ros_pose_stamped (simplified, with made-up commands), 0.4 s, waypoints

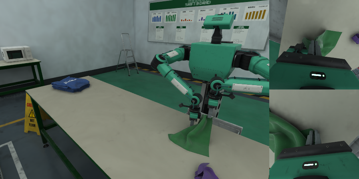R 483 77 813, 5 2 -100, -91 -41 -6, 6. L 508 183 960, 0 -1 -100, 95 31 0, 2. Base. Camera 1421 413 1459, -67 -64 -37, -69 72 0
right_pose: {position: {x: 0.4831, y: 0.0766, z: 0.8133}, orientation: {x: -0.840, y: 0.541, z: -0.016, w: 0.024}}
right_gripper: {position: 0.0062}
left_pose: {position: {x: 0.5082, y: 0.1831, z: 0.9598}, orientation: {x: 0.589, y: 0.808, z: -0.004, w: 0.001}}
left_gripper: {position: 0.0020}
base: {forward: 0.0000, left: 0.0000, turn_left: 0.000}

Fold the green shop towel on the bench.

right_pose: {position: {x: 0.4867, y: 0.0771, z: 0.8114}, orientation: {x: -0.838, y: 0.540, z: -0.043, w: 0.067}}
right_gripper: {position: 0.0000}
left_pose: {position: {x: 0.5085, y: 0.1833, z: 0.9595}, orientation: {x: 0.589, y: 0.808, z: -0.003, w: 0.001}}
left_gripper: {position: 0.0014}
base: {forward: 0.0003, left: -0.0003, turn_left: 0.000}
